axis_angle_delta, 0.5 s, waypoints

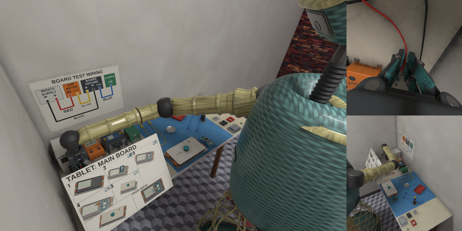R 906 20 46, 8 -5 -100, 59 81 0, 11. Base. Camera 327 486 853, 18 -79 -59, -97 -25 4

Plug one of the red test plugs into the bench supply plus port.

position: 0.3 -0.3 0.0; rotation: -0.31 -0.79 -0.53 0.1; gripper: 0.0
base: 0.0 0.0 0.0
